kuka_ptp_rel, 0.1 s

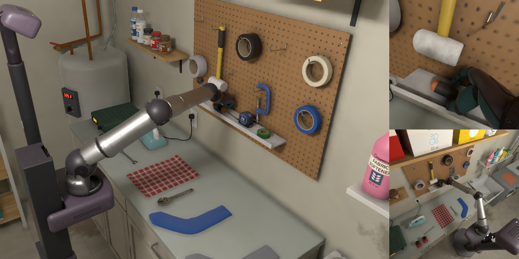R joints 21 58 53 54 -39 30 22, 823 102 389, 21 38 -90, 97 0 23, 44, tips 17 18 124, 23 77 125, 6 77 125, -10 41 64, -22 40 58. Torso joints 863. Camera -235 -1140 1183, 51 70 -50, 82 -58 2

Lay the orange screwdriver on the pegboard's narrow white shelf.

PTP_REL {A1 0.09, A2 -0.57, A3 0.27, A4 -0.20, A5 0.27, A6 0.72, A7 -0.09}
GRIP(51.7)
